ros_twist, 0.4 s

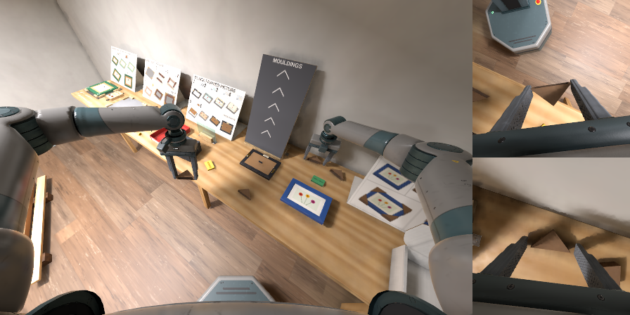R 737 -439 19, 11 -5 -99, -44 -90 0, 93. L 534 211 152, -19 1 -98, 5 100 0, 75. Base. Head 0 48. Camera 136 -1 713, 66 0 -75, 0 -100 0

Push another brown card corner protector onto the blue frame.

right_twist: {linear: {x: 0.001, y: 0.001, z: 0.000}, angular: {x: 0.00, y: 0.01, z: 0.00}}
right_gripper: {position: 0.071}
left_twist: {linear: {x: 0.000, y: 0.000, z: 0.000}, angular: {x: 0.00, y: 0.00, z: 0.00}}
left_gripper: {position: 0.071}
cmd_vel: {linear: {x: 0.000, y: 0.000}, angular: {z: 0.000}}
head: {pan: 0.00, tilt: 0.00}
